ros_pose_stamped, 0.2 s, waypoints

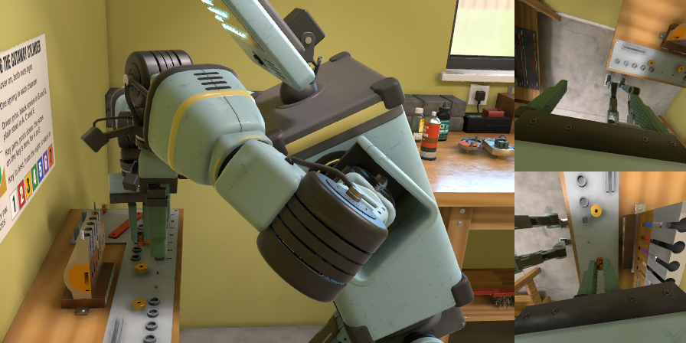R 410 8 111, 0 7 -100, 99 16 1, 12. L 352 306 267, 1 0 -100, 0 -100 0, 110. Base. Camera 310 1020 608, -12 -93 -34, -99 11 4
right_pose: {position: {x: 0.4101, y: 0.0080, z: 0.1107}, orientation: {x: -0.647, y: -0.762, z: -0.025, w: 0.022}}
right_gripper: {position: 0.0121}
left_pose: {position: {x: 0.3519, y: 0.3065, z: 0.2668}, orientation: {x: -1.000, y: -0.001, z: -0.004, w: 0.001}}
left_gripper: {position: 0.1100}
base: {forward: 0.0000, left: 0.0000, turn_left: 0.000}

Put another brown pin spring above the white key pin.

right_pose: {position: {x: 0.4442, y: 0.0006, z: 0.1476}, orientation: {x: -0.646, y: -0.761, z: -0.051, w: 0.046}}
right_gripper: {position: 0.0002}
left_pose: {position: {x: 0.3519, y: 0.3065, z: 0.2669}, orientation: {x: -1.000, y: -0.001, z: -0.004, w: 0.001}}
base: {forward: 0.0000, left: -0.0001, turn_left: 0.000}
